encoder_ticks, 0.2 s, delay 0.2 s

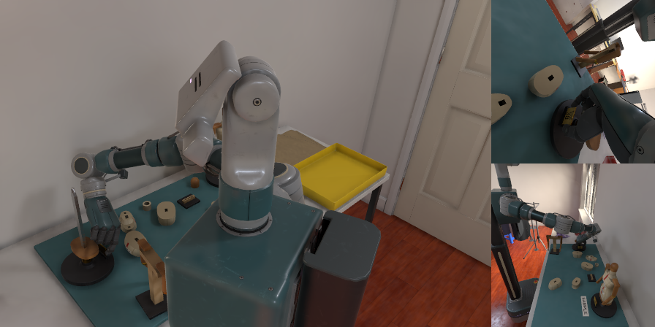R joints 74 37 -94 55 121 -94 -154, 546 -198 57, 10 30 -95, -95 30 0, 24, tips 14 19 124, 14 72 125, 6 45 62, -10 43 56, -22 42 51. Torso joints 726. Base. Camera -131 436 891, 33 -78 -54, -90 -42 5
2895,2468,980,2676,3428,976,298,24,14,19,124,14,72,125,6,45,62,-10,43,56,-22,42,51,726,0,0,2048

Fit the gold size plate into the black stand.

2895,2468,980,2676,3428,976,298,35,14,12,124,14,81,125,6,43,68,-10,41,60,-22,40,54,726,0,0,2048
